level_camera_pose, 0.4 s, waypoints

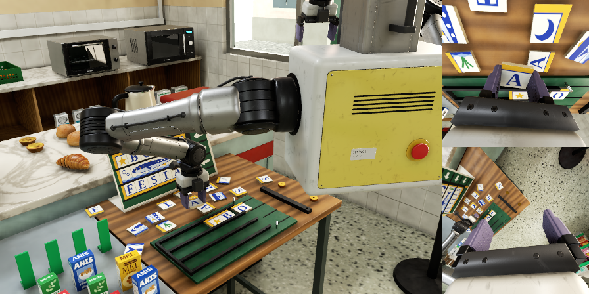R 301 154 1274, -3 98 20, 99 0 12, 94. L -102 642 1079, 0 100 0, 86 0 51, 49. Base. Camera 697, -1 39 92, 100 2 0
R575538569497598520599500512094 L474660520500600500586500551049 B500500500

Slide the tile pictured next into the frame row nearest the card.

R576538569498598520599500512094 L508659529500600500579500562040
